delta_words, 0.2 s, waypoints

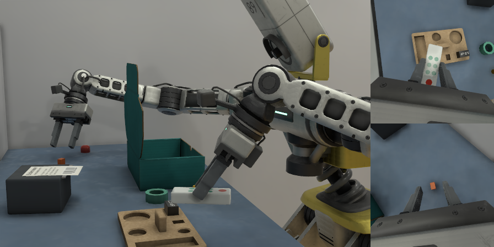R -353 261 1265, -16 82 -55, -96 0 27, 48. L 29 227 733, -55 83 7, 12 0 99, 33. Base. Camera 329, 0 16 99, 100 0 0

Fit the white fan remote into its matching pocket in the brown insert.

R right 0 L left 8 down 7 near 9 ccw 6 close 10 B500500500
